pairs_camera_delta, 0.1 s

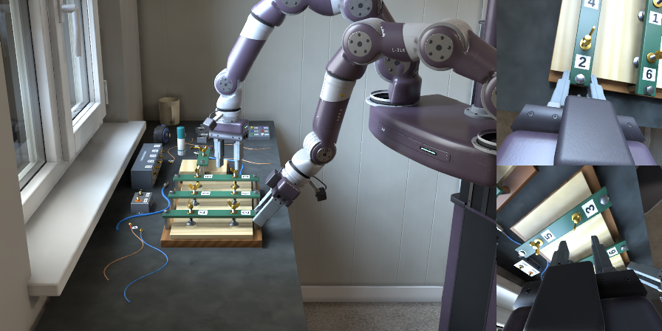R -52 -6 1672, -1 94 34, 93 13 -34, 43. L 28 123 1500, -62 74 27, -1 -35 94, 34. Base. Camera 687, 0 -94 -34

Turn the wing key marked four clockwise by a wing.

R: position x=-11 y=+5 z=-25 rotation rx=+0.1 ry=-25.4 rz=-8.9 | L: position x=+0 y=+0 z=+0 rotation rx=+0.1 ry=+0.1 rz=+0.0 grip=-34 | base forward=+0 left=+0 turn_left=+0.0
